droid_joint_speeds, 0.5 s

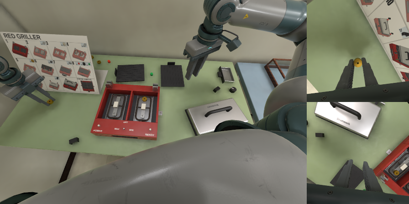R joints 85 64 -73 139 -83 99 64, 407 -299 188, 0 0 -100, -19 98 0, 30. L joints 95 60 -109 105 88 -75 89, 570 391 62, 1 1 -100, 69 -73 0, 23. Torso joints 743. Base. Camera 117 -21 590, 46 -16 -87, -32 -95 0

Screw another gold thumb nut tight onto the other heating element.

[0.00, 0.00, 0.00, 0.00, 0.00, 0.00, 0.00, 0.76, 0.04, -0.22, 0.06, 0.49, -0.04, -0.09, 0.82, 0.89, 0.000, 0.000, 0.000, 0.000]
